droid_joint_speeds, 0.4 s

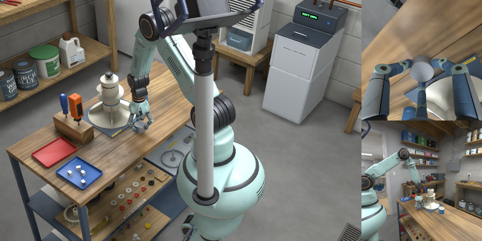R joints 26 43 114 8 19 -40, 389 -200 818, 0 0 -100, 99 12 0, 42, tips 0 -29 146, 26 15 146, -24 15 146. Torso joints 311. Base. Camera -331 1098 2045, 29 -72 -63, -92 -40 3

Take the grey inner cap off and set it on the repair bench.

[0.00, 0.06, -0.02, 0.02, -0.04, -0.01, 0.71, 0.000, -0.033, 0.010, 0.042, 0.024, 0.016, -0.038, 0.024, 0.015, 0.000, 0.000, 0.000, 0.000]
